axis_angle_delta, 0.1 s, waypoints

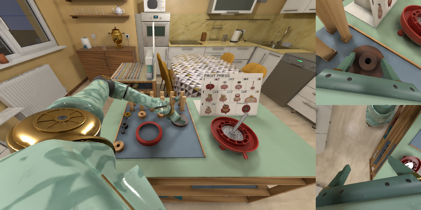R 390 -271 378, 0 0 -100, 0 100 0, 110. L 564 343 44, 68 -20 -71, -30 -95 -2, 75. Base. Head 50 40. Camera 133 65 563, 49 59 -64, 76 -64 0

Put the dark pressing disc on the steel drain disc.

right position: 0.0 0.0 0.0; rotation: -0.42 -0.81 -0.42 0.1
left position: 0.0 -0.1 -0.2
base: 0.0 0.0 0.0
